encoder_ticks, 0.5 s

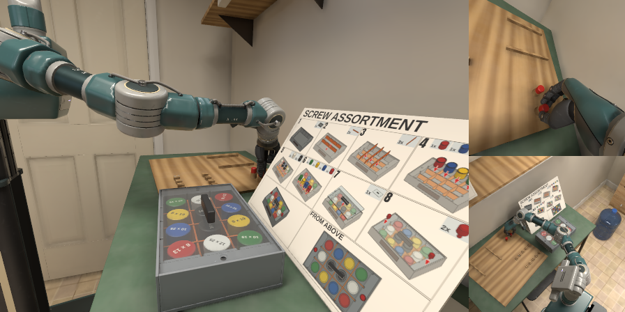R joints 66 41 -61 52 97 -66 -54, 677 -269 928, -2 -1 -100, 59 81 -2, 13, tips 15 32 124, 23 60 125, 6 60 126, -10 40 63, -21 39 57. Torso joints 741. Base. Camera 284 -881 1162, 42 88 -25, 91 -42 3
2799,2517,1357,2644,3146,1300,1438,13,15,32,124,23,60,125,6,60,126,-10,40,63,-21,39,57,741,0,0,2048

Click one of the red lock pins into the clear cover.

2843,2605,1381,2760,3152,1224,1508,0,16,40,122,23,56,124,6,55,124,-10,41,58,-21,40,53,741,0,0,2048
